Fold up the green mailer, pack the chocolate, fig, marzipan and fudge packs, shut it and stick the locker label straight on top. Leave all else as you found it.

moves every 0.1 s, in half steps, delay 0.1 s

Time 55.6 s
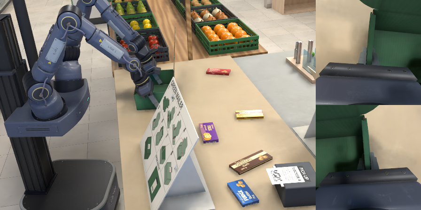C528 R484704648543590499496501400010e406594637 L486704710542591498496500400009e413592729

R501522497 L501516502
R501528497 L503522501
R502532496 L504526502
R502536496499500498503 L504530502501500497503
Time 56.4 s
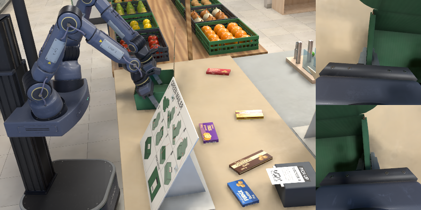C528 R483704648541591500496501400013e407595636 L486704710542591498496500400012e414593730

R504528495 L505524504
R502520496 L505516504
R502512496 L504506502
R502506496 L503500501
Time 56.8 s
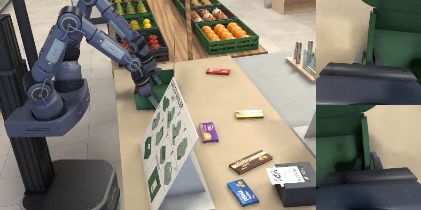C528 R483704648540592499497501400024e406595636 L486704710541591498496500400024e413593730

R502504496 L503500501
hold
R501508497
hold
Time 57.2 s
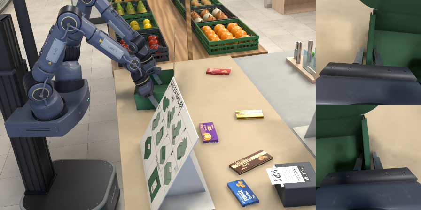C528 R483703647542591499496500400024e405594637 L486704710542591498496500400024e412592729

R501510497498500497496
R498510494493502497500
R499512491488502496500
R499518491489500498500
